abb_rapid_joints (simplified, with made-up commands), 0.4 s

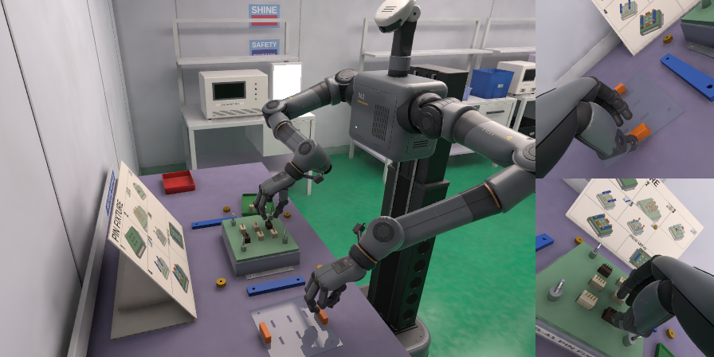R joints 67 28 -86 110 22 -91 104, 516 75 956, 13 -2 -99, 99 -7 14, 20, tips 17 28 124, 25 65 124, 6 65 125, -13 40 67. L joints -8 88 -27 114 28 -24 59, 514 410 902, 13 -1 -99, -99 6 -13, 24, tips 17 -27 124, 25 -67 124, 6 -67 124, -13 -41 66. Torso joints 709. Camera 862 953 1521, -32 -84 -43, -93 36 0
T_ROB_R: MoveAbsJ [66.6,28.1,-86.0,110.1,22.4,-91.2,104.4], v10, fine, tool0;
T_ROB_R: g_MoveTo 20.2;
T_ROB_R: Set_thumb [16.6,28.4,123.7];
T_ROB_R: Set_index [25.2,65.4,124.4];
T_ROB_R: Set_middle [5.6,64.8,124.7];
T_ROB_R: Set_ring [-13.1,39.9,67.0];
T_ROB_L: MoveAbsJ [-8.1,88.3,-27.4,114.4,28.0,-23.6,59.3], v10, fine, tool0;
T_ROB_L: g_MoveTo 23.7;
T_ROB_L: Set_thumb [16.7,-26.6,123.7];
T_ROB_L: Set_index [25.3,-66.9,124.2];
T_ROB_L: Set_middle [5.6,-66.8,124.5];
T_ROB_L: Set_ring [-13.1,-40.6,66.3];
Set_torso [708.8];

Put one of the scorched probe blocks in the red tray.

T_ROB_R: MoveAbsJ [64.8,27.2,-87.9,107.6,19.9,-89.0,105.2], v80, fine, tool0;
T_ROB_R: Set_thumb [16.6,28.4,124.0];
T_ROB_R: Set_index [25.0,65.5,124.4];
T_ROB_R: Set_middle [5.6,64.9,125.0];
T_ROB_R: Set_ring [-13.1,40.5,66.9];
T_ROB_L: MoveAbsJ [-8.2,88.3,-27.4,114.4,28.0,-23.5,59.4], v10, fine, tool0;
T_ROB_L: g_MoveTo 23.8;
T_ROB_L: Set_thumb [16.6,-26.9,123.6];
T_ROB_L: Set_index [25.2,-67.3,124.2];
T_ROB_L: Set_middle [5.6,-66.7,124.5];
T_ROB_L: Set_ring [-13.4,-40.7,65.8];
